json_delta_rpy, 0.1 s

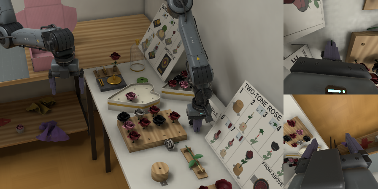R 388 54 261, 0 0 -100, 0 -100 0, 94. L 350 573 21, -9 0 -100, 4 -100 0, 3. Base. Camera 1568 247 1048, -82 6 -57, 7 100 1

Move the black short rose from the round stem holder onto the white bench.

{"left": {"position": {"x": -0.8, "y": 0.3, "z": -1.0}, "rotation": {"roll": 0.4, "pitch": 0.2, "yaw": 0.2}, "grip": 0.23}}
